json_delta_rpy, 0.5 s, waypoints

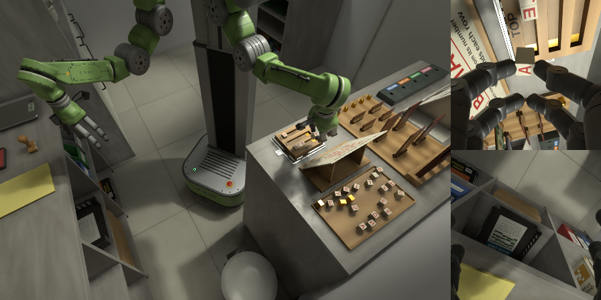R 503 -251 119, 0 0 -100, 0 100 0, 126, tips 18 -74 147, 18 74 147, -18 74 147, -18 -74 147. L 131 492 115, -36 9 -93, -67 -72 19, 14, tips 18 14 147, 18 -16 147, -18 -9 145, -18 9 145. Base. Camera 750 458 736, -52 -30 -80, -45 89 -4

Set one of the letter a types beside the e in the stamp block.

{"right": {"position": {"x": 0.0, "y": -0.1, "z": 0.0}, "rotation": {"roll": 0.0, "pitch": -0.1, "yaw": 0.0}}, "left": {"position": {"x": -6.7, "y": -20.6, "z": -25.3}, "rotation": {"roll": 5.1, "pitch": -1.9, "yaw": 9.6}, "grip": 0.00, "thumb": {"thumb_x": 0.0, "thumb_y": -2.5, "thumb_z": -1.2}, "index": {"index_x": 0.0, "index_y": 3.9, "index_z": -1.0}, "middle": {"middle_x": 0.0, "middle_y": -2.2, "middle_z": 1.0}, "ring": {"ring_x": 0.0, "ring_y": 2.9, "ring_z": 1.0}}, "base": {"forward": 0.1, "left": 0.0, "turn_left": 0.0}}
